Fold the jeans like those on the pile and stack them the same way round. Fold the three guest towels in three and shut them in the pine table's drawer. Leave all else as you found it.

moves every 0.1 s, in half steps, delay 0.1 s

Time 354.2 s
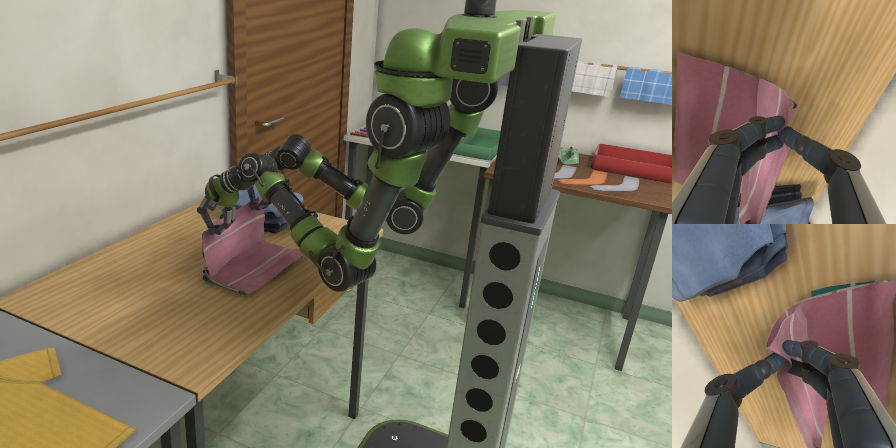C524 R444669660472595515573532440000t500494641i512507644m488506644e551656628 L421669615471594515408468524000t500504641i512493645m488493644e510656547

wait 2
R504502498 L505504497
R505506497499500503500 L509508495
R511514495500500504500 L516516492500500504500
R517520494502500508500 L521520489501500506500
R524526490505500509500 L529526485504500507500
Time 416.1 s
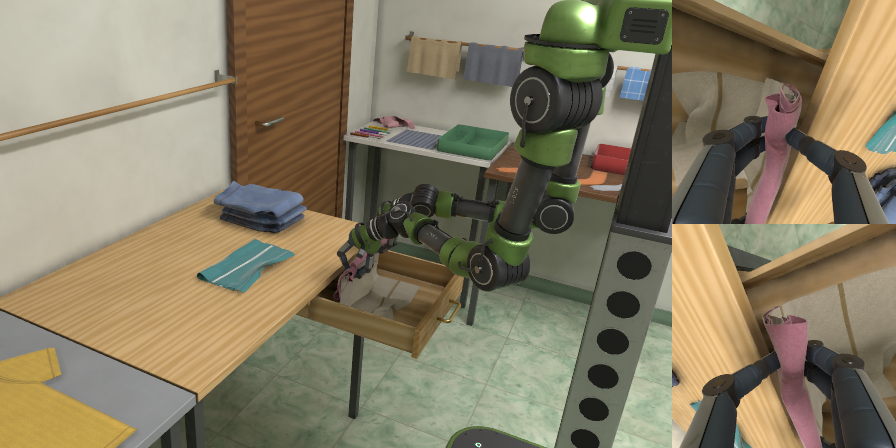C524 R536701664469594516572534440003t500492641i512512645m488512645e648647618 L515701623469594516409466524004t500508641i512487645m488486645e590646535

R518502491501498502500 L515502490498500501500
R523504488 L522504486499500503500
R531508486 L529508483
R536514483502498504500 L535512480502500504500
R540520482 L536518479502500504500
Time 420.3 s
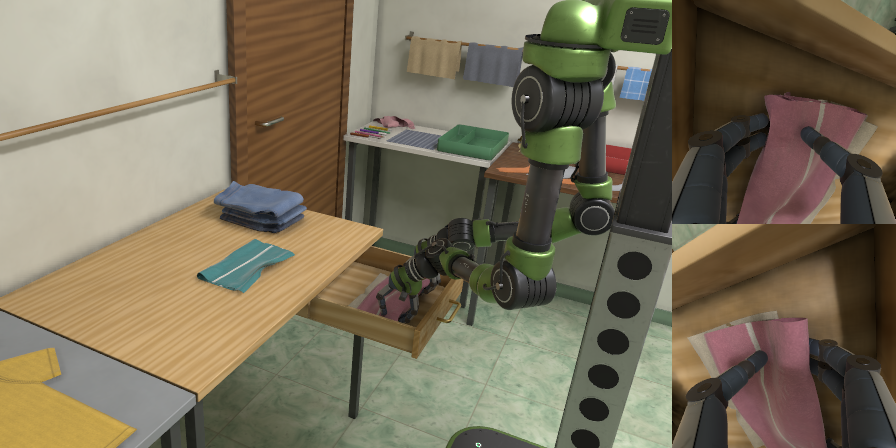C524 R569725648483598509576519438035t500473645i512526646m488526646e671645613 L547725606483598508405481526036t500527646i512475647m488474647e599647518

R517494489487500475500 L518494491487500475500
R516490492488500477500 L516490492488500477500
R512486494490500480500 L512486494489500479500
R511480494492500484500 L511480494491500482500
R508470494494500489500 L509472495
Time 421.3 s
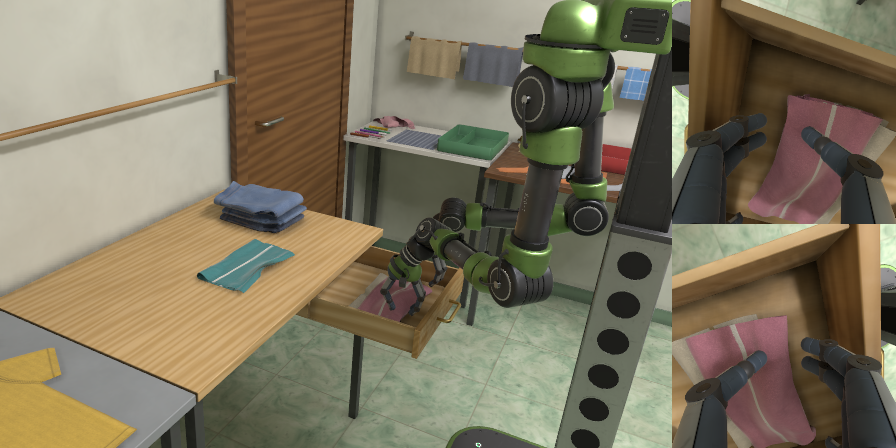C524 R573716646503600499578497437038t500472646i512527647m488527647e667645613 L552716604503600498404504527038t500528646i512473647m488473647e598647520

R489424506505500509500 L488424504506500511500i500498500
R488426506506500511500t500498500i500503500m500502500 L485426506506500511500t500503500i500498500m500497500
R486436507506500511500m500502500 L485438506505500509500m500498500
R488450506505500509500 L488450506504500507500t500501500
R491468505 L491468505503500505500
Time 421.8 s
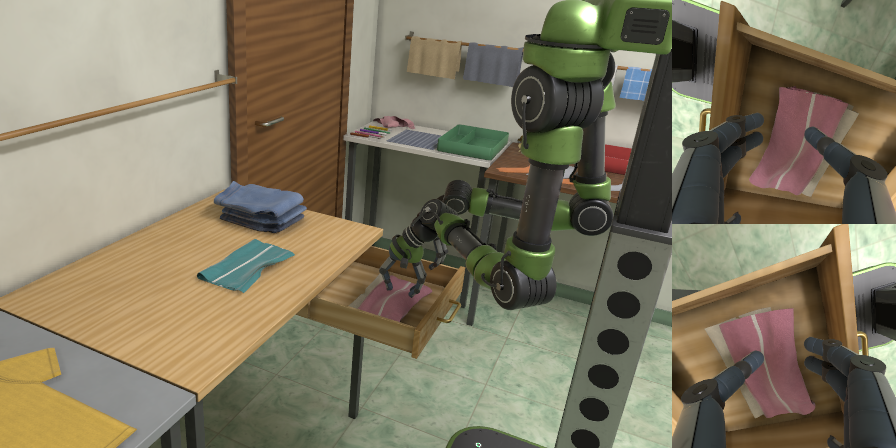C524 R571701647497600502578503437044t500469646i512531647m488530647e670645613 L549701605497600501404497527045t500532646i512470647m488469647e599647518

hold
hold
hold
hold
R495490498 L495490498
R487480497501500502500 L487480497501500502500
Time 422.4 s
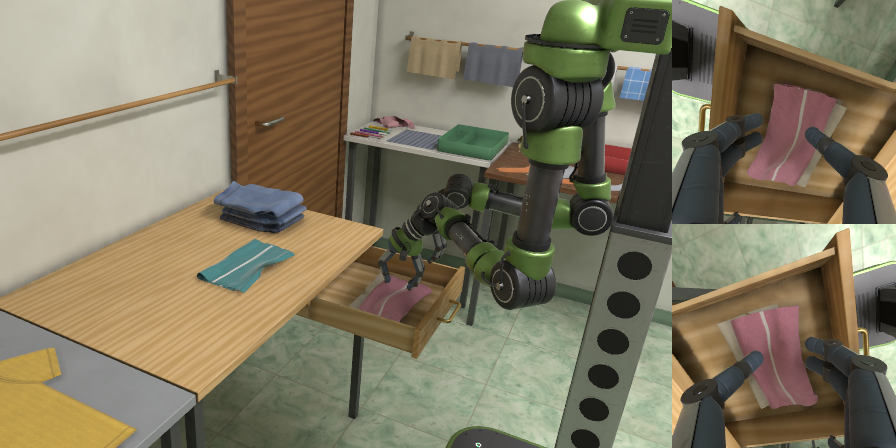C524 R570697648495600503578506437045t500468646i512531647m488531647e670645613 L548697605495600502404494527046t500532646i512470647m488469647e598647519

R474462498 L472464499
R460448496502498504500 L461448498502500504500
R442434496502498504500 L442434496502500504500
R427426495503498505500t500504500i500496500m500496500 L427424495503500505500t500496500i500504500m500504500
R413424493503500505500t500505500i500495500m500495500 L413424493503500505500t500495500i500505500m500505500
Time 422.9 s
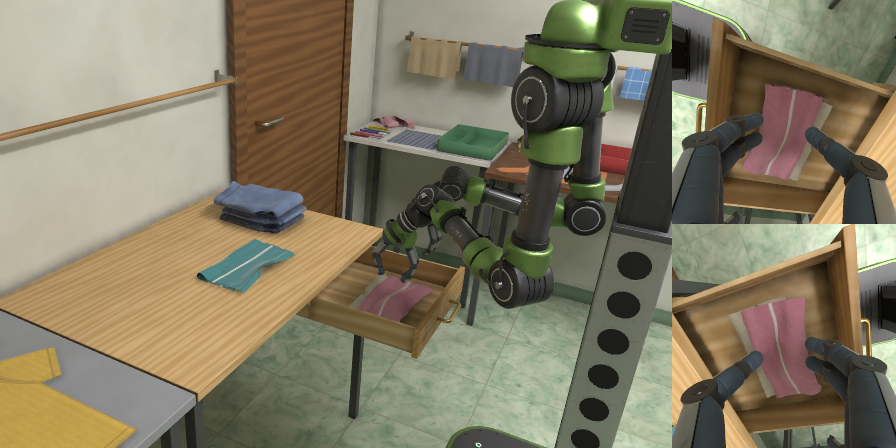C524 R564690647493600503578507438045t500468646i512531647m488531647e665646614 L542690605493600503404493527046t500532646i512470647m488469647e598647521

R403428491503498505500t500505500i500495500m500495500 L403430491503500505500t500495500i500505500m500505500
R395436489503498505500t500501500i500499500m500499500 L394438487503500505500t500499500i500501500m500501500
R391444484t500508498i500494499m500494499 L391444484503500505500t500492498i500506499m500506499
R390452483503498505500t500502500i500497500m500498500 L387450482503500505500t500498500i500502500m500502500
R387456482503496505500t500508498i500494499m500494499 L386456480501500506500t500492498i500506499m500506499
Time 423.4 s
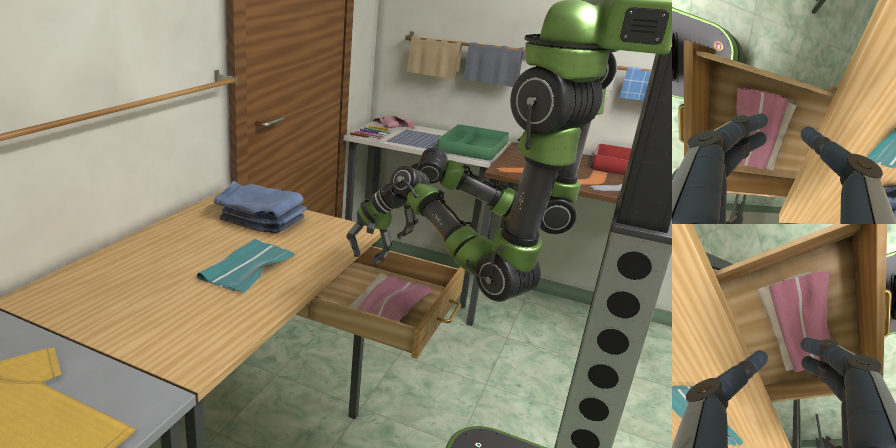C524 R544677646490599505578511439035t500474645i512526646m488526646e646647619 L523677604491599505404489527035t500526645i512475647m488474647e593647528

R385462483t500498501i500500501m500500501 L383462479501500506500t500502501i500499500m500500501
R383466484503496505500 L382468480503500505500m500499500
R381472487 L379474484503500505500
R381480492503496505500i500501500m500501500 L378482486503500505500m500499500
R381486496503496505500 L376488492
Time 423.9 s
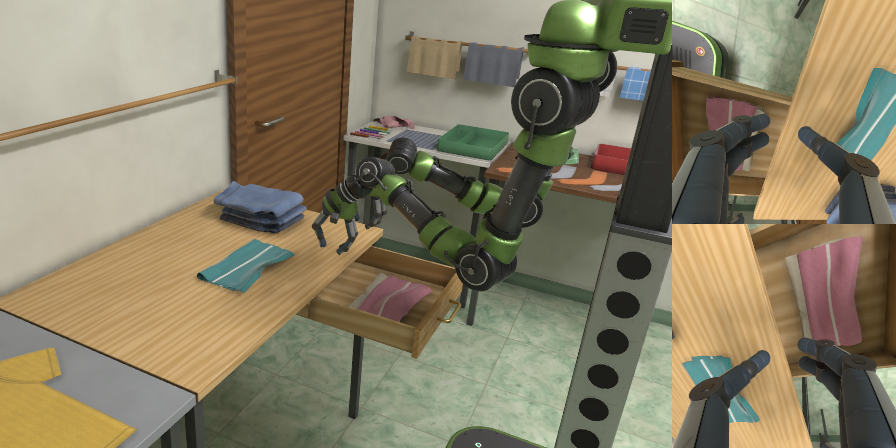C524 R521670643487599507579514441031t500476645i512523647m488524647e624644621 L499670600488599507405486527031t500525645i512476646m488476646e582645535

R381492501503496505500 L377494496503500505500
R379496506503494505500 L377496501
R381498510503494505500 L378498504501500506500
R383502513503494505500 L380502508501500506500
R387504516 L384504510
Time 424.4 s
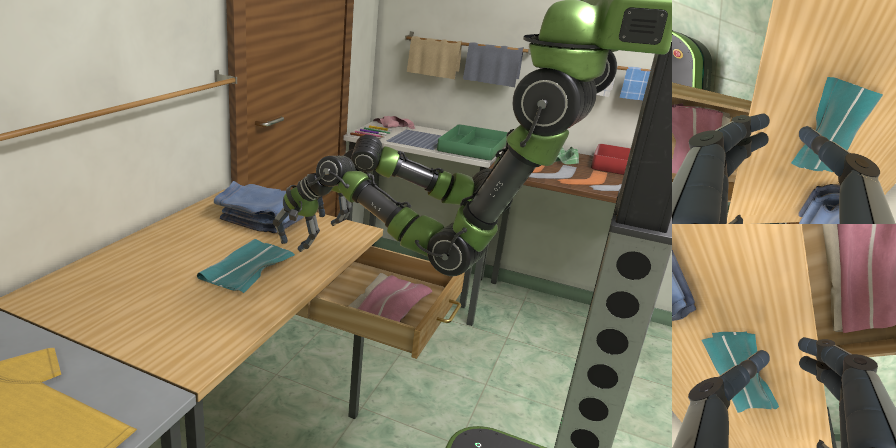C524 R496669643485598508581517444032t500475646i512524647m488524647e604636622 L474669600485599508405484527032t500525646i512476646m488476647e567639542

R396506517502496504500 L395506511503500505500
R412506516502496504500 L410506513
R435506513502496504500 L433506510
R456504511 L454504506
R477502507 L475500504
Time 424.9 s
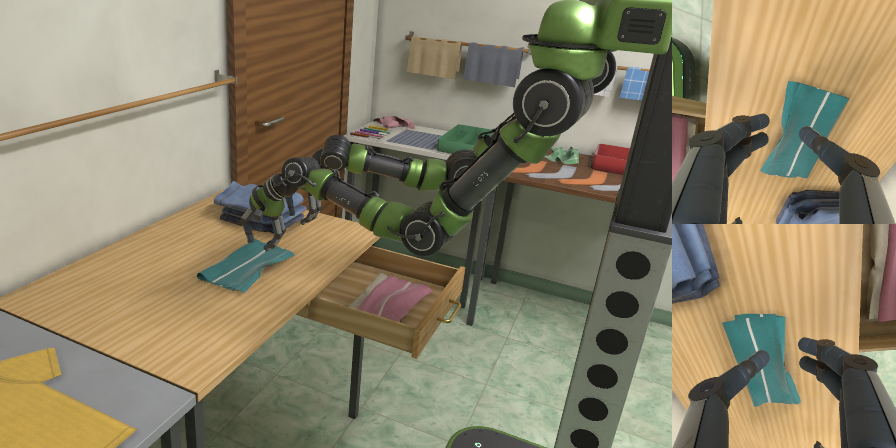C524 R476670646483598509582519446032t500475646i512524647m488524647e587624624 L453670602483598509405481526032t500525646i512476646m488476647e553631548

L489500501
R498498501
hold
hold
hold
R503506501e496506502 L503506501e496506502
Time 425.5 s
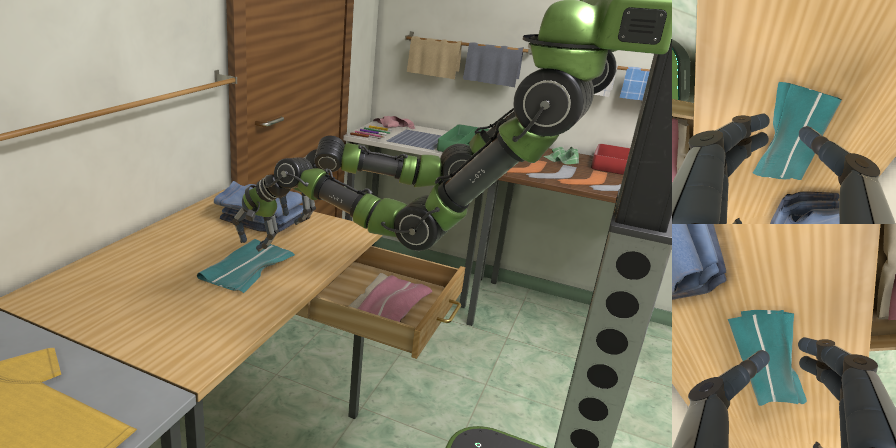C524 R473671647482598509582520447032t500475646i512524647m488524647e584621624 L450671603482598509406481526032t500525646i512476646m488476647e550629549

R503522501e496520502 L503522501e496522502
R504542500e496538502 L503540501e496538502
R502558499e496548502 L502558499e498550501
R502568499e496554502 L502566499e498556501
R502566499e496556502 L502566499e498558501
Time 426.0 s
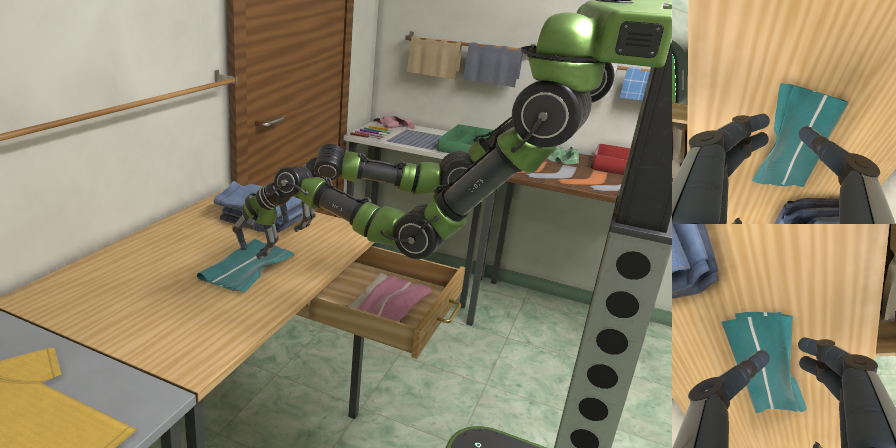C524 R473678647482598509582520447032t500475646i512524647m488524647e584626624 L450678603482598509406481526032t500525646i512476646m488476647e550634549

R504562500e496556502 L502562499e498558501
R504556500e496554502 L503556501e496556502
R504554500e496554502 L503554501e496554502
R503546501e496552502 L503544501e496554502
R503530501e496540502 L502530499e496542502
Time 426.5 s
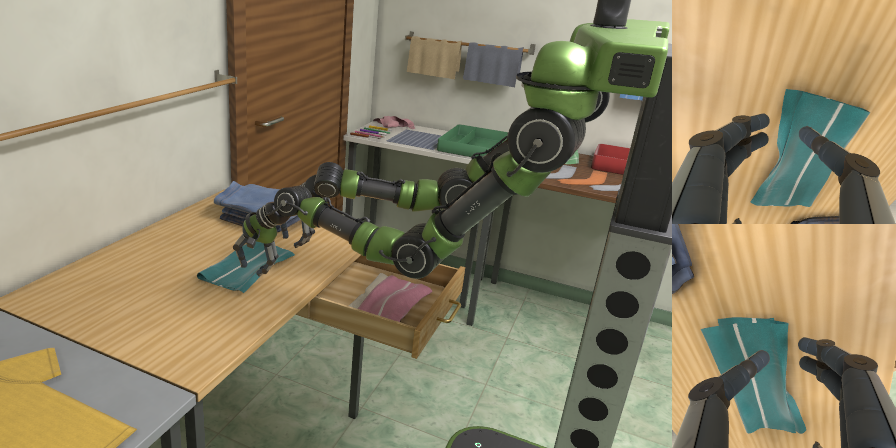C524 R473690647482598509582520447032t500475646i512524647m488524647e584638624 L450690603482598509406481526032t500525646i512476646m488476647e550646549

hold
R502502499
hold
hold
B501500500
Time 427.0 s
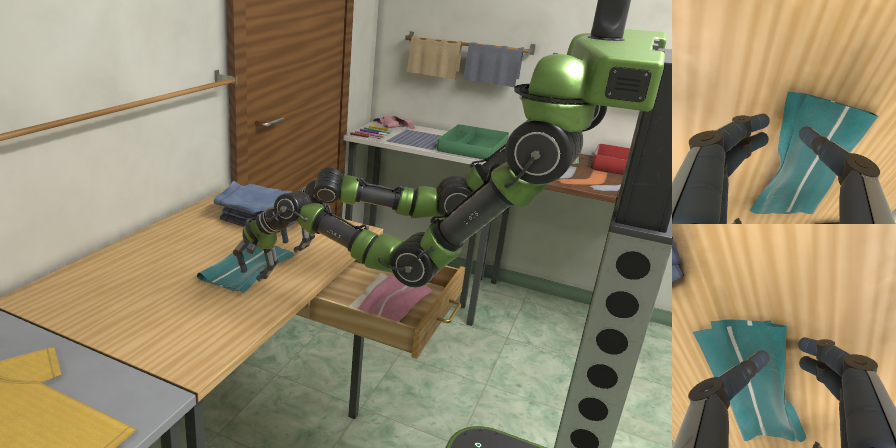C524 R473693647482598509582520447032t500475646i512524647m488524647e584644624 L449693602482598509406481526032t500525646i512476646m488476647e550652549

B508500500
B518501500
L499502503 B529502500
B538502500
B544502500
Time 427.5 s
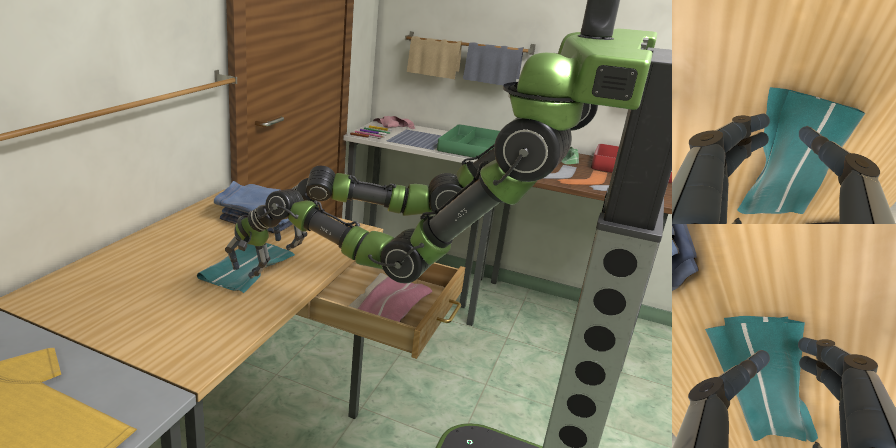C524 R465693651482598509582520447032t500475646i512524647m488524647e577643627 L442693606482598509406480526032t500525646i512476646m488476647e544651552

B546502501
B544502501
B539502500
B532502500
B522501500
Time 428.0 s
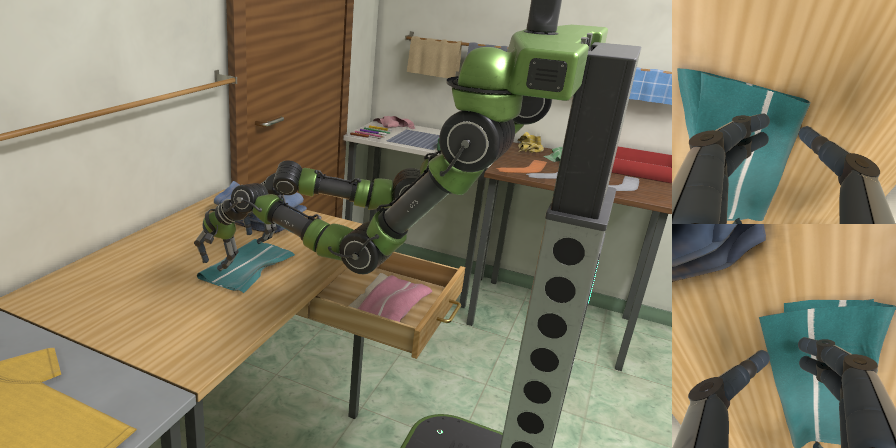C524 R443693661482598509582520447032t500475646i512524647m488524647e556644637 L420694616483598509405481526032t500525646i512476646m488476647e523652561

B511500500
hold
hold
hold
hold
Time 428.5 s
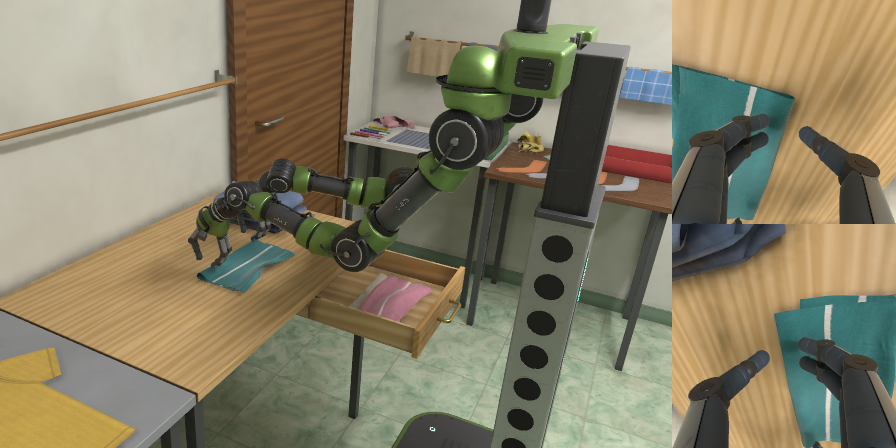C524 R440693662482598509582520447032t500475646i512524647m488524647e551644639 L417693617482598509406480526032t500525646i512476646m488476647e517652564

hold
hold
hold
hold
hold
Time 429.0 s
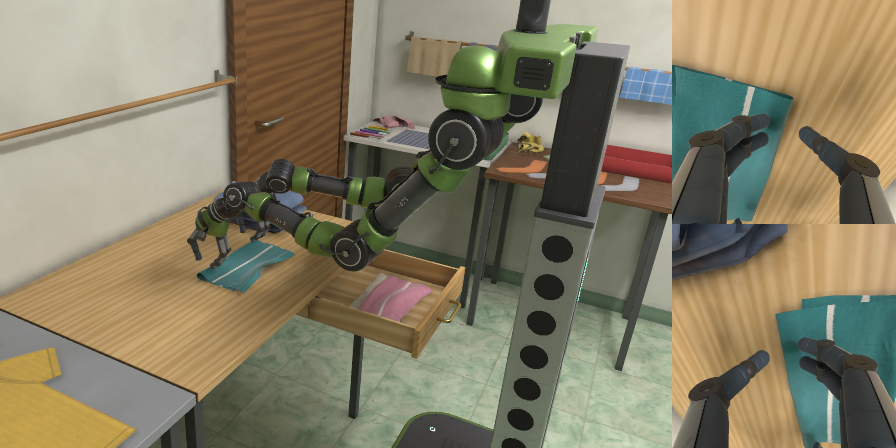C524 R439693662482598509582520447032t500475646i512524647m488524647e550644640 L416693618482598509405481526032t500525646i512476646m488476647e517652564

hold
hold
hold
hold
R504498498499500498500t500494500i500505500m500505500 L504498500499500498500t500506500i500494500m500494500
R504500495497500495500t500487500i500513500m500513500 L508498498497500495500t500513500i500487500m500487500
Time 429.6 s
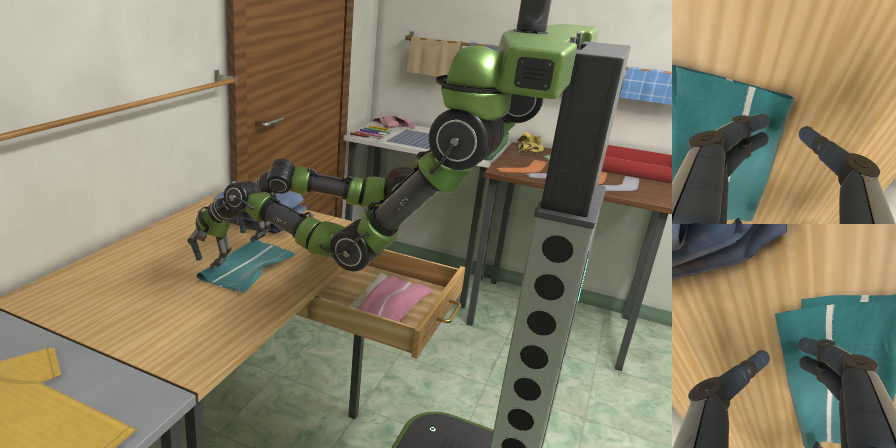C524 R439693662482598509582520447032t500475646i512524647m488524647e550644640 L416693618482598509405481526032t500525646i512476646m488476647e517652564

R506502495495502489500 L511502499495500489500
R507504492492502484500t500492500 L512504498493500486500
R507508492491502482500 L512508498491500482500
R507510492490502480500 L512508498490500480500
R508512494490502480500 L512510498490500480500
